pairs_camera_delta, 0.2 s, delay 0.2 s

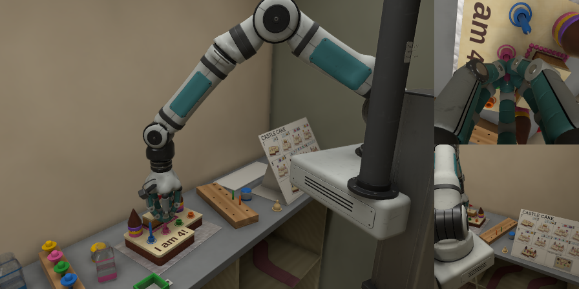R -154 209 919, 1 95 31, -28 -30 91, 3, tips 0 -10 148, 11 -4 148, 6 8 149, -5 8 149, -9 -3 149. Camera 1441, -1 -95 -31

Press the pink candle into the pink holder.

position x=+0 y=-11 z=-4 rotation rx=-0.1 ry=-1.4 rz=-0.6 grip=+6 thumb thumb_x=+0 thumb_y=-3 thumb_z=-1 index index_x=+3 index_y=-1 index_z=-1 middle middle_x=+2 middle_y=+3 middle_z=-2 ring ring_x=-3 ring_y=+3 ring_z=-2 little little_x=-4 little_y=-1 little_z=-2
